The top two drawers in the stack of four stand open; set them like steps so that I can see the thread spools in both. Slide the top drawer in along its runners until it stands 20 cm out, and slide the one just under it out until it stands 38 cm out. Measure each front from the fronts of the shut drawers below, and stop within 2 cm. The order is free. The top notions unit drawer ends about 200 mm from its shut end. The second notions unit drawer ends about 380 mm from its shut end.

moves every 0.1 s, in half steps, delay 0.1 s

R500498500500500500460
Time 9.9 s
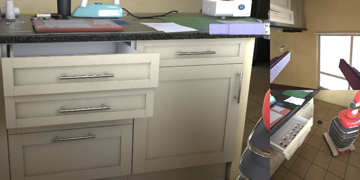C517 R546536495403507523476485404128

R496502506498502500460
R487506515496508498460
R474514533492516496500
R464522548488522493460
R453526560484528493460
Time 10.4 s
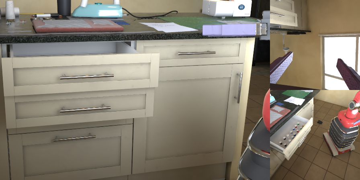C517 R542539500406510531467481407106

R451530566480532493460
R449532568478534495460
R451532568478532497460
R451530566480532497460
R451530564478532499462
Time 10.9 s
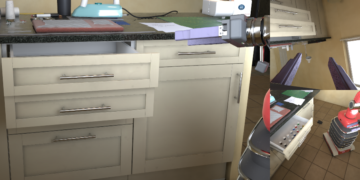C517 R529548517418521553443468424061

R451530562478532501500
R453530562478532501500
R453530562478532501500
R453530562478532503500
R451532562478532505500
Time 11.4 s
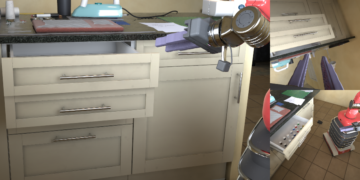C517 R517556533435532569426455451032

R451530560478532507500
R451530560478530509500
R453530560478530509500
R451532560477530511500
R451530560477530511500
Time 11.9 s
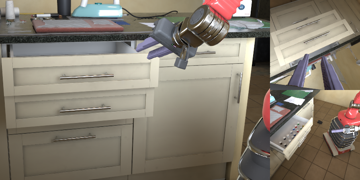C517 R505564548452542577420443482032

R451530558477528513500
R449530560477528513500
R449532560479528515500
R447530560479528515500
R447530558479526517500
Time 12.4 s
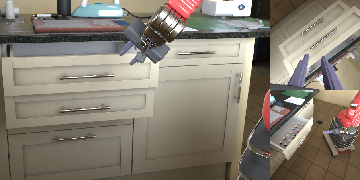C517 R491573564468553578428432516032

R447530560477528517500
R447532560479526519500
R445532560479526519500
R443532559481526521500
R441532559481526521500
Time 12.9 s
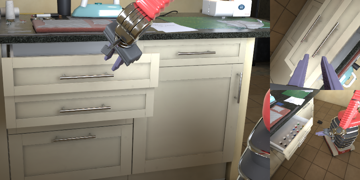C517 R477582580477562575447427544032

R443532559481526521500
R443532561481524523500
R443530559481524523500
R443530555483522521500
R454524546485518519500
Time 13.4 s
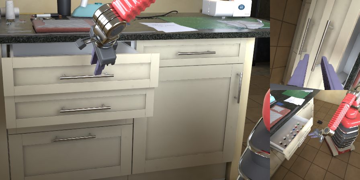C517 R465589593480569570470428563032

R466518535489512514500
R481506519496506510500
R492502508498502504500
hold
hold
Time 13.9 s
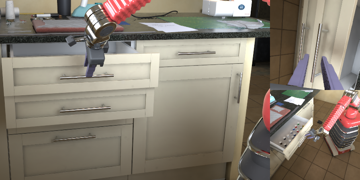C517 R460592598480571567479430568032

hold
hold
hold
R500496500
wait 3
R500500506
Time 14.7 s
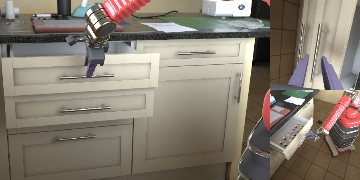C517 R460592598479571567479430568032

R499506512
R497514522
R495522528
R492528536
R490534540
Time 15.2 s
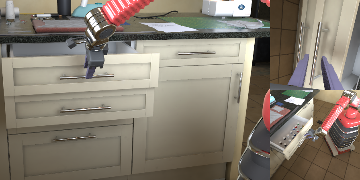C517 R459597604480571567479430568032

R490534540
R491530532500500500468
R493520524
R495512514
R498504506
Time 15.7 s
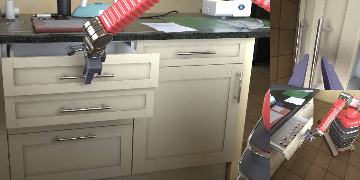C517 R457603610480571567479430568032

hold
hold
hold
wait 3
R498498508
R495498518
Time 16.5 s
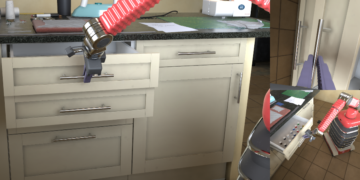C517 R457603610480571567479430568012

R490498536
R486498551
R481498565
R479498571
R477498573
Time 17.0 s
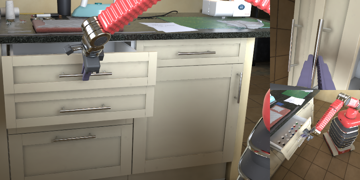C517 R454603620480572567479430568012

R479498573502500502500
R479498569
R481498561
R486498545
R491498530500500502520
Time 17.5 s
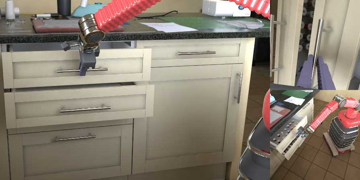C517 R449603636480571567479430568012

R495498516
hold
hold
hold
R500498500
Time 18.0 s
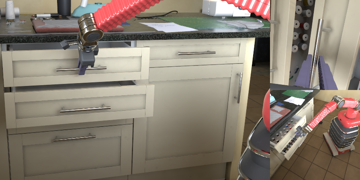C517 R448603639479571567479430568026

hold
hold
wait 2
R502490492
R507482482
R512474464
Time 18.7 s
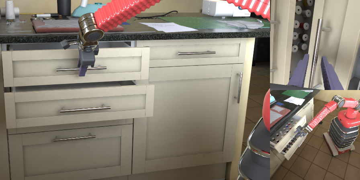C517 R449602637479571567479430568032

R516478453
R519494439
R523518431
R523542425502500498500
R523556427
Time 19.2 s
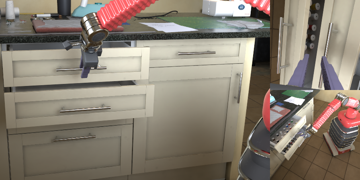C517 R453603622479571568479429568032

R521570437
R518574447
R514578461
R509570472
R505556484
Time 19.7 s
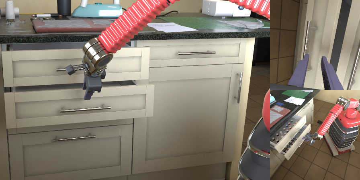C517 R457622610479570568479429567032

R502536490
R500516496
hold
R500498500
hold
hold
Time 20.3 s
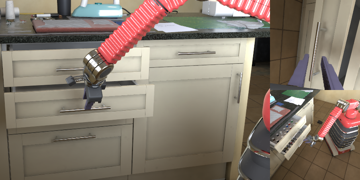C517 R457627609479570568479429567032

R500502506
R498506510
R495516518
R491522524
R490532534
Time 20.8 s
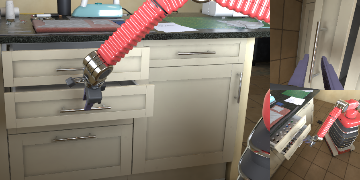C517 R456630612479570568479429567032

R490538538
R490536538
R491530530500500502468
R493520522
R495510514
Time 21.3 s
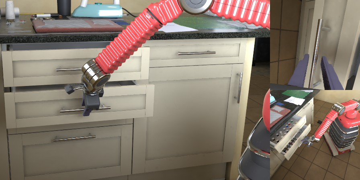C517 R454638620479570568480429568032

R498504506
hold
hold
R498496502500500500500
hold
hold
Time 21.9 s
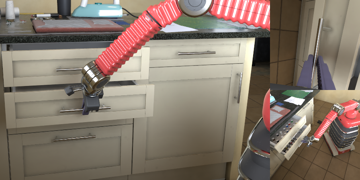C517 R454639620479571568479429567012

hold
R500496496
R503496488
R507496472
R514496457
R517496443
R519496437
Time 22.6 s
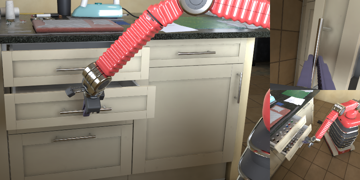C517 R456639614479570568479429567012

R521496433
R521496435
R519496441
R516496451
R512496462
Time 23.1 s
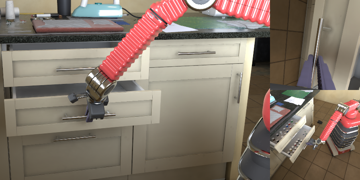C517 R460639600479570568479429567012

R507496476500500500520
R503496486
hold
hold
hold
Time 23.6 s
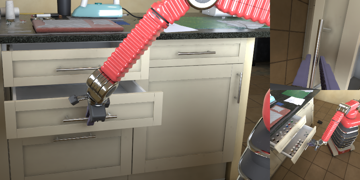C517 R461639596479570568479429567031

hold
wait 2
R504488492
R509476478
R514454457
R519438443
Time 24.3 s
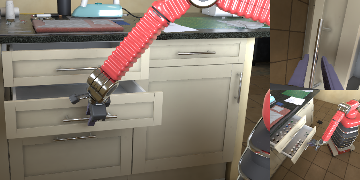C517 R462636593479570568479429567032

R521426433
R521430435
R516444449
R510462466
R507482484
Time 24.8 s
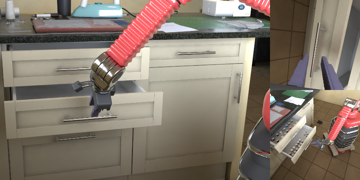C517 R467621579478570568479429567032

R502492494
hold
hold
hold
hold
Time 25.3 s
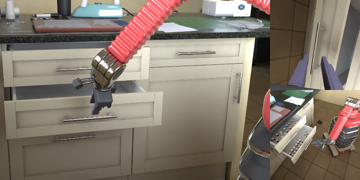C517 R467620577479570568479429567032

hold
hold
hold
hold
hold
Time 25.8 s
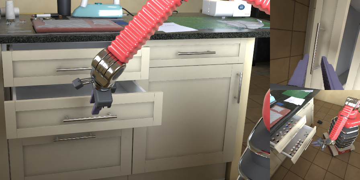C517 R467620578479570568479429567032

done
